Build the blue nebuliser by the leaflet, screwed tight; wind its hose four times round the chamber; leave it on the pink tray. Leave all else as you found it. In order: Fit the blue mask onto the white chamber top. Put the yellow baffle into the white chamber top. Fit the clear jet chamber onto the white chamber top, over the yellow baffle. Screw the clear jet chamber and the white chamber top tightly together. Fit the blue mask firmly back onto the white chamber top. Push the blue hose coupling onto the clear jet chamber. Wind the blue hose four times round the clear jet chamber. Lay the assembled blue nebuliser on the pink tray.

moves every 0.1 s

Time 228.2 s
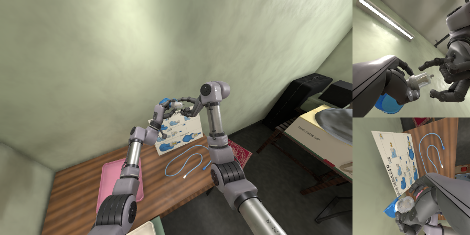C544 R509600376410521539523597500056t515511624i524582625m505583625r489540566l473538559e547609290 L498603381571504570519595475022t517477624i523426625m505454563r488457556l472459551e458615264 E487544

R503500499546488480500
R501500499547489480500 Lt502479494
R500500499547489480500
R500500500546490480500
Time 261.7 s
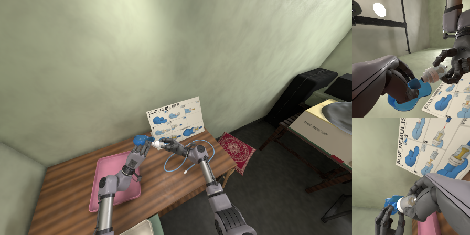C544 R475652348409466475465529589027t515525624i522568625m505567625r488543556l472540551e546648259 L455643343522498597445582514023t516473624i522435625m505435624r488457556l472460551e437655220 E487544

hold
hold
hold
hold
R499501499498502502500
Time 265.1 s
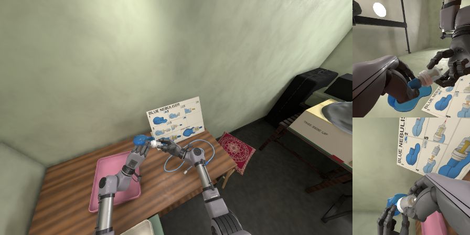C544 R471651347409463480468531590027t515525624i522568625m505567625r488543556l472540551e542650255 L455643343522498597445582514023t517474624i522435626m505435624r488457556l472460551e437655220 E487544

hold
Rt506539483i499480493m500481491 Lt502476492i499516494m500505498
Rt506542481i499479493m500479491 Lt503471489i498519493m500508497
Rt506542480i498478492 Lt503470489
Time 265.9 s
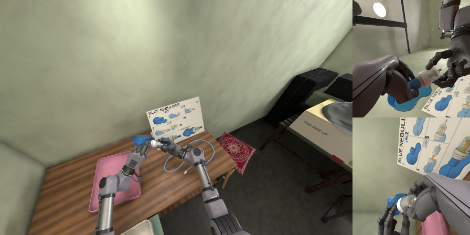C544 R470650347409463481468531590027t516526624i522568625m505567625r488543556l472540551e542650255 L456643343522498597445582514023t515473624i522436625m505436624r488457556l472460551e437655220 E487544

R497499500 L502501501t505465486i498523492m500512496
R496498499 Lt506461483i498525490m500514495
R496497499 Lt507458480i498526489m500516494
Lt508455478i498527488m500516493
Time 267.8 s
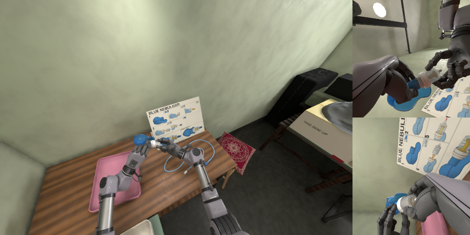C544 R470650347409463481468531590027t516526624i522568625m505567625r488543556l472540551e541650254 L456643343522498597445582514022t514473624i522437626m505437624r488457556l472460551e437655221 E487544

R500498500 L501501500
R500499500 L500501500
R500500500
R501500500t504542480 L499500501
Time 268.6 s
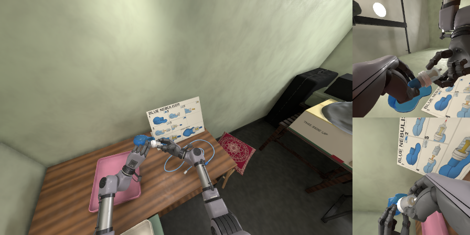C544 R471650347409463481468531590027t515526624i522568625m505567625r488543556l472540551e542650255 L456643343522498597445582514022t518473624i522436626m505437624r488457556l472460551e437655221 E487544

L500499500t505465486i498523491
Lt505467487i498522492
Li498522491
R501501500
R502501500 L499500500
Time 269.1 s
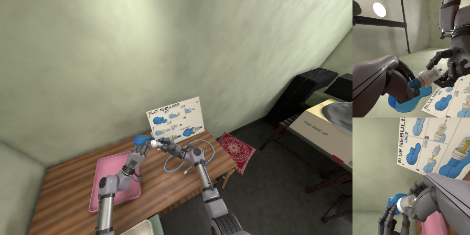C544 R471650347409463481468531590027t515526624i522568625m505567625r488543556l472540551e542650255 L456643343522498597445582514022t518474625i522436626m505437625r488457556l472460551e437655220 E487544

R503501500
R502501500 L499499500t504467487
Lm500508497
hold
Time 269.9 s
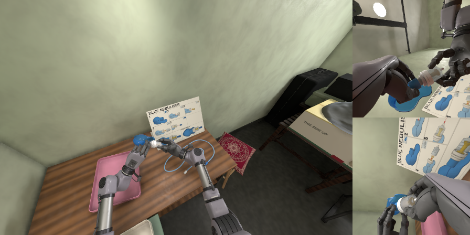C544 R472651347409463481468531590027t515526624i522568625m505567625r488543556l472540551e543650255 L455643343522498597445582514022t516474625i522436626m505437625r488457556l472460551e437655220 E487544

R506503501 L497499499
R507503501 L496498499
R507503501 L497498499
R505503501 L498499500
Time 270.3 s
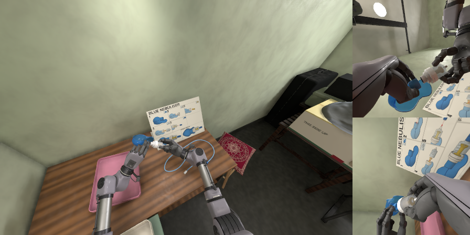C544 R474652347409463480468531590027t515526624i522568625m505567625r488543556l472540551e545650255 L454642342522498597445582514022t516474625i522436626m505437625r488457556l472460551e436655220 E487544

hold
R499500500
R497498500 L501500500
R496497500 L502501500
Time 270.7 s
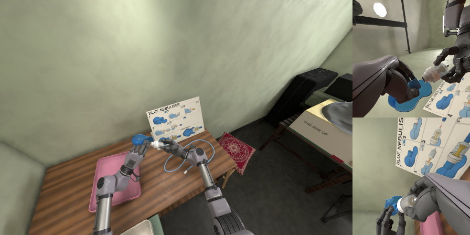C544 R474652347409463480468531590027t515526624i522568625m505567625r488543556l472540551e545650255 L454642343522498597445582514022t516474625i522436626m505437625r488457556l472460551e436655220 E487544

R495497499 L503501501
R496498499t507542480
R497499499 L501501500
R498499500 L501501500
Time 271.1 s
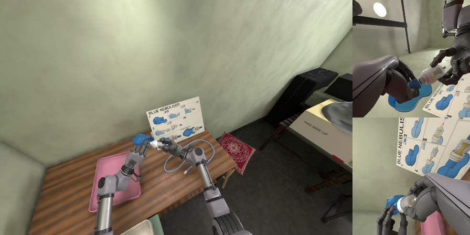C544 R473651347409463480468531590027t516526624i522568625m505567625r488543556l472540551e544650255 L455643343522498597445582514022t516474625i522436626m505437625r488457556l472460551e436655220 E487544

R498499500
R498499500 L501500500
L501500500
hold
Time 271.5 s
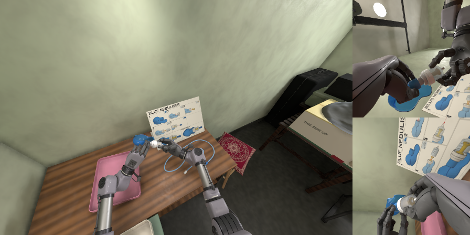C544 R472651347409463480468531590027t516526624i522568625m505567625r488543556l472540551e543650255 L455643343522498597445582514022t516474625i522436626m505437625r488457556l472460551e437655220 E487544

Lt504465485i498522491m500510495
R499499500 Lt505461482i498524490m500512494
Lt506457479i498526488m500514493
Lt506464485i498523491m500511495
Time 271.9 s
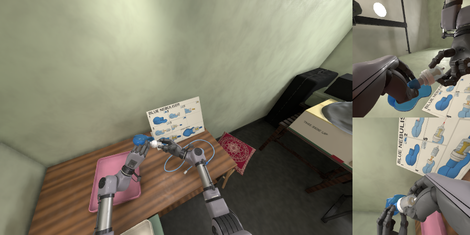C544 R472651347409463480468531590027t516526624i522568625m505567625r488543556l472540551e543650255 L455643343522498597445582514022t515473624i522436626m505436625r488457556l472460551e437655220 E487544

R500501500 L499500500t507461483i498524490m500513494
R501502500 Lt507457479i498526488m500515493
R502502501 Lt507458480i498526489
Lt506465486i498522492m500511496
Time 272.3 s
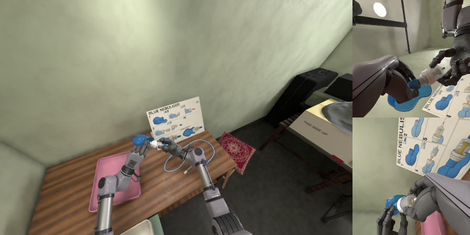C544 R472652347409463480468531590027t516526624i522568625m505567625r488543556l472540551e543650255 L455643343522498597445582514022t515473624i522436626m505436625r488457556l472460551e436655220 E487544

R501500500 Lt506467487i498521492m500510496
R499500499
R498500499 L500500500
R498499500
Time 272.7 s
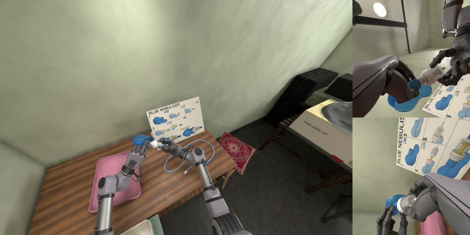C544 R472652347409463480468531590027t516526624i522568625m505567625r488543556l472540551e543650255 L455643343522498597445582514022t516473624i522436626m505437625r488457556l472460551e436655220 E487544

hold
R499499500t504542480 L501500500
hold
R499499499
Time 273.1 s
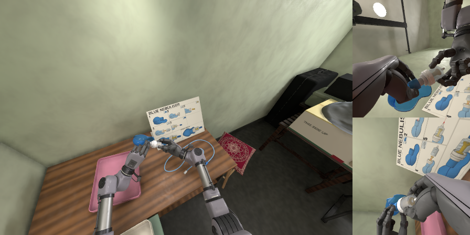C544 R472651347409463480468531590027t515526624i522568625m505567625r488543556l472540551e543650255 L455643343522498597445582514022t515473624i522436626m505436625r488457556l472460551e437655220 E487544

hold
hold
R499500500 Lt506463484i498524490m500512495
Lt507459481i498526489m500514494
Lt507456478i498528488m500516493
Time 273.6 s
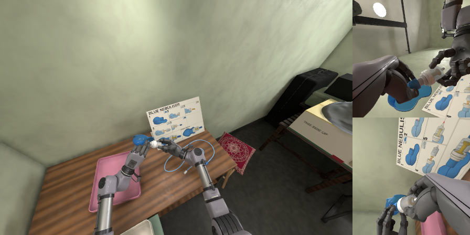C544 R472651347409463480468531590027t515526624i522568625m505567625r488543556l472540551e543650255 L455643343522498597445582514022t515473624i522436626m505436625r488457556l472460551e437655220 E487544

R501500501 Lt507462483i498524489m500512494
R502500502 L499500500t507463484i498523490m500512495
R503500502 Lt506467487i498521491m500510496
Lm500509496
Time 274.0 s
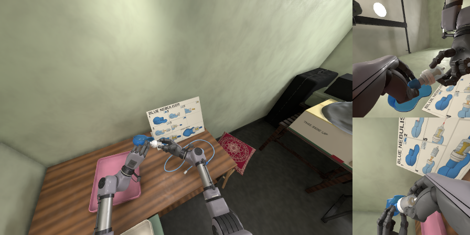C544 R472651348409463480468531590027t515526624i522568625m505567625r488543556l472540551e543650255 L455643343522498597445582514022t516474624i522436626m505437624r488457556l472460551e436655220 E487544

hold
R499500500
hold
R498499500 L501500501
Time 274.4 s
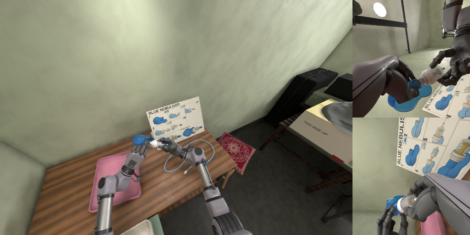C544 R472651348409463480468531590027t515526624i522568625m505567625r488543556l472540551e543650255 L455643343522498597445582514022t516473624i522436626m505437624r488457556l472460551e436655220 E487544

hold
R499499499
R499499499
hold
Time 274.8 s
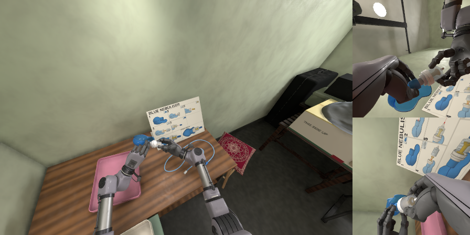C544 R472651347409463480468531590027t515526624i522568625m505567625r488543556l472540551e543650255 L455643343522498597445582514022t516473624i522436626m505437624r488457556l472460551e437655220 E487544

R499500500
L501500500
Rt507542480
hold
hold
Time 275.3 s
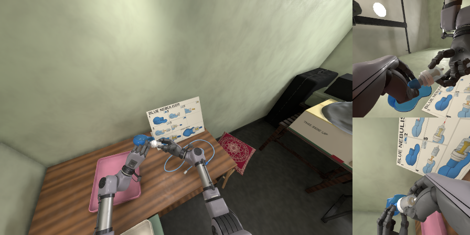C544 R472651347409463480468531590027t516526624i522568625m505567625r488543556l472540551e543650255 L455643343522498597445582514022t516473624i522436626m505437624r488457556l472460551e437655220 E487544

R499499500
R498498500 L501501500
R497498499
R497498499 L501501500
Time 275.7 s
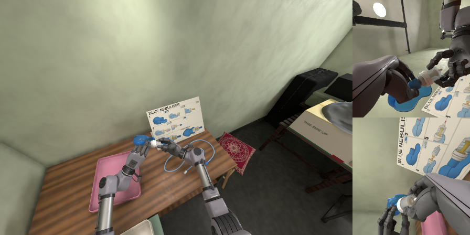C544 R471650347409463480468531590027t516526624i522568625m505567625r488543556l472540551e542650255 L456643343522498597445582514022t516473624i522436626m505437624r488457556l472460551e437655220 E487544

R496499499 L501501500
R496498500 L502501501
R496498500 L502501501t505465486i498523491m500510496
R495496499 L503502501t506461483i498525490m500512495
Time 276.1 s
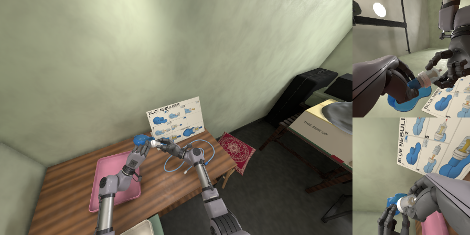C544 R470650347409463481468531590027t516526624i522568625m505567625r488543556l472540551e542650255 L456643343522498597445582514022t515473624i522436625m505437624r488457556l472460551e437655221 E487544

R493496498 L504502500t508457480i498527489m500514494
R492495498 L504503500t509456478i498528488m500515493
R491494499 L505504500
R491493499 L505504501500501500500
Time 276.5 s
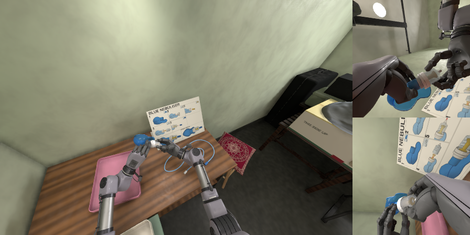C544 R469650347409463481469531590027t516526624i522568625m505567625r488543556l472540551e541650254 L456643343522498598445582514022t512473624i522437626m505436624r488457556l472460551e438655221 E487544

R490493498t505542480m500479491 L505504501t508456478i498524490m500518491
R490492498 L505505501
R490492498
hold
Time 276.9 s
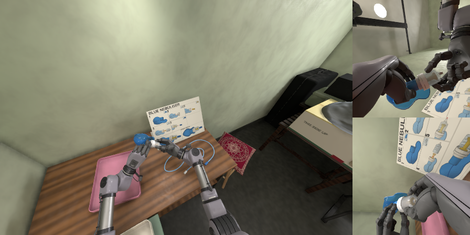C544 R469650347409463481469532590027t513526624i522568625m505568625r488543556l472540551e541650254 L457643343522497597445582515021t508472624i522437626m505435625r488457556l472460551e438655221 E487544

hold
R494493499 L503505500
R496494499 L502504500
R498495500 L501504500
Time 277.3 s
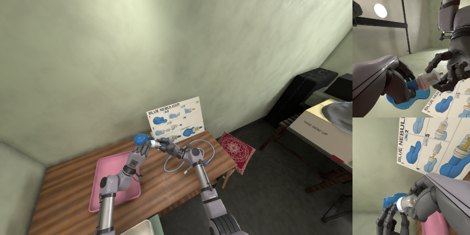C544 R469650347409463481468531590027t513526624i522568625m505568625r488543556l472540551e541650254 L457643343523497597445582515021t508472624i522437626m505435625r488457556l472460551e437655221 E487544

R499496500
R499497500 L500503500
R500498500 L500502500
R500499500
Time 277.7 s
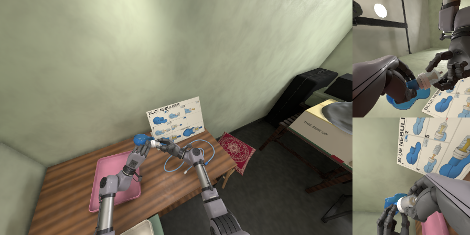C544 R470650347409463481468531590027t513526624i522568625m505568625r488543556l472540551e541650255 L456643343523497597445582515021t510472624i522437626m505435625r488457556l472460551e437655221 E487544

R500499500 L500501501
Lt508457479
R500498500
hold
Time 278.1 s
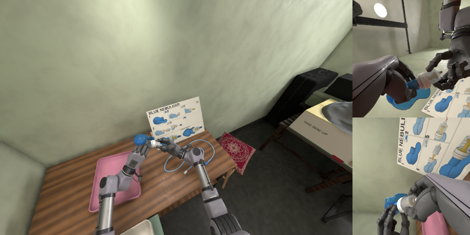C544 R470650347409463481468531590027t514526624i522568625m505568625r488543556l472540551e542650255 L456643343523497597445582515021t510472624i522437626m505435625r488457556l472460551e437655221 E487544

hold
L499502500
R501500500
L499501500
hold
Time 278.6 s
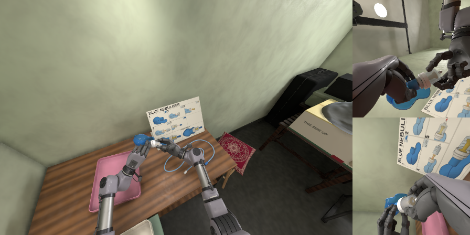C544 R470650347409463481468531590027t514526624i522568625m505568625r488543556l472540551e542650255 L456643343523497597445582515021t510472624i522436626m505435625r488457556l472460551e437655221 E487544

R501500500
Lt507457479i498525489
hold
hold
Lt506462482i498523490m500517492
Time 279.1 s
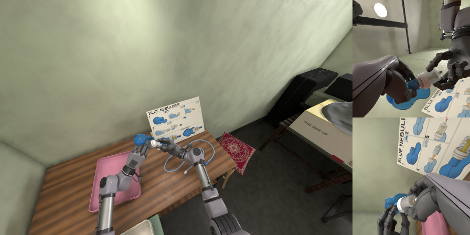C544 R470650347409463480468531590027t514526624i522568625m505568626r488543556l472540551e542650255 L456643343523498597445582515021t509472624i522437626m505435625r488457556l472460551e437655221 E487544

L500502501t504471489i499517494m500512495
Rt506542480 Lt501490498i500506499m500504499
Lt500501500i500501500m500501500
Li500500499m500500499
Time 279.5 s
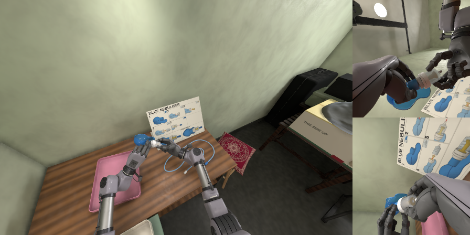C544 R470650347409463481468531590027t513526624i522568625m505569626r488543556l472540551e542650255 L456643343523498597445582515025t510474624i522435626m505434625r488457556l472460551e437655221 E487544

Lt499501500m500499500
Li500500499m500499500
Lt499502499i500498500m500497500
Lt501506499i501493500m500493500r500501503l500501502
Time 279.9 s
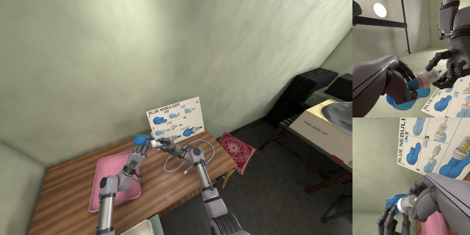C544 R470650347409463481468531590027t513526624i522568625m505568626r488543556l472540551e542650255 L456644343523498597445582515029t510475624i522432626m505432625r488457556l472460551e437655221 E487544

Lt503509500i501490500m500490500r500502506l500501504
L500499500t504509501i501489500m500489501r500503507l500501504
Lt503509501i501491500m500489501r500502506l500501505
Li501494499m500492500r500501504l500501504
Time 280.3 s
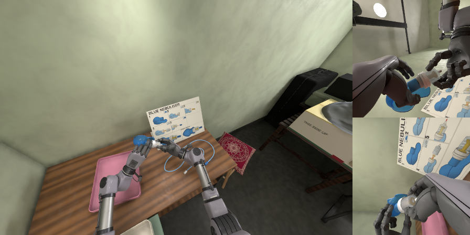C544 R470650347409463480468531590027t513526624i522568625m505568626r488543556l472540551e542650255 L456643343523498597445582515053t514486624i523420626m505418626r489460564l473462556e437655221 E487544

Lt501504500i500497500m500497500r500500503l500501504
hold
Lm500502500
hold
hold
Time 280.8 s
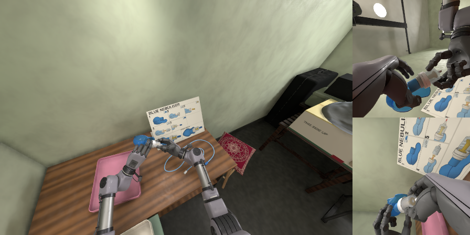C544 R470650347409463480468531590027t513526624i522568625m505568626r488543556l472540551e542650255 L456643343523498597445582515057t515489624i524418626m505417625r489460566l473462559e437655221 E487544

L506504501499497498500
L512507503497495495500
L517509503497494494500
L516509504497493494500
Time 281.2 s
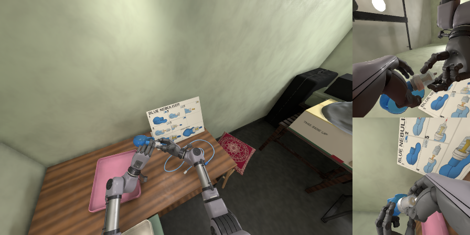C544 R470650347409463480468531590027t513526624i522568625m505568626r488543556l472540551e542650255 L461646344516500599449586509057t515489624i524418626m505418625r489460566l473462559e442656220 E487544

L513508505497494494500
L510506506498495495500
L506504507
L503502509499498499500
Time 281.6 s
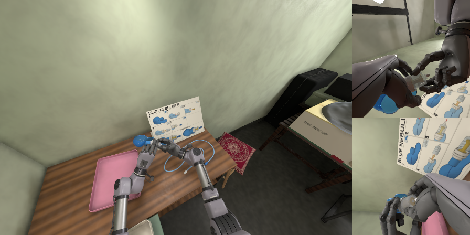C544 R470650347409463480468531590027t513526624i522568625m505568626r488543556l472540551e542650255 L464649347510501599454589503057t515489624i524418626m505418625r489460566l473462559e448656220 E487544

hold
hold
L500500500
Lt500498500i500501500m500502500
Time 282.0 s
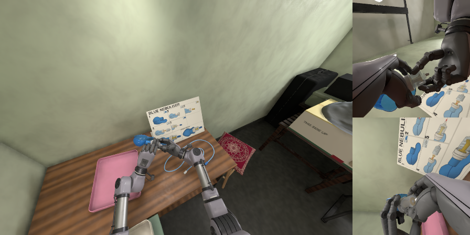C544 R470650347409463481468531590027t513526624i522568625m505568626r488543556l472540551e542650255 L464649348509502600454589502056t515489624i524418626m505418625r489460566l473462559e449656221 E487544

Lt500495500i500505500m500505500
Lm500505500
Lt500495500i500505500m500505500
Lt500496500i499506500m500505500
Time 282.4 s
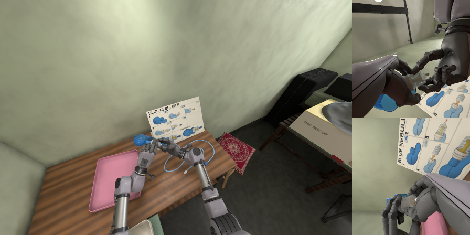C544 R470650347409463481468531590027t513526624i522568625m505568626r488543556l472540551e542650255 L464649348509502600454589502045t515484624i523423626m505424625r489460566l473462559e449656221 E487544

Lt500496500m500505500
Lt500496500i499506500m500505500
Lt500496500i499506500m500505500
Lt500496500i499506500m500506500
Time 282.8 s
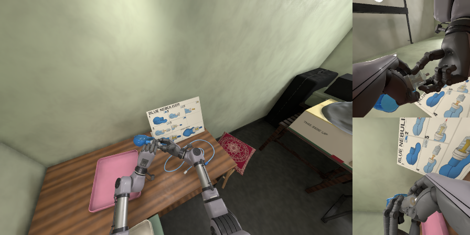C544 R470650347409463481468531590027t513526624i522568625m505569626r488543556l472540551e542650255 L464648348509502600454589503034t515479624i523430626m505429626r489460566l473462559e449656221 E487544

Lt500496500i499507500m500500499
Lt500496500i500501499
Lt500495500i500500499
Lt501488497i499510497m500508498r500500499l500500499
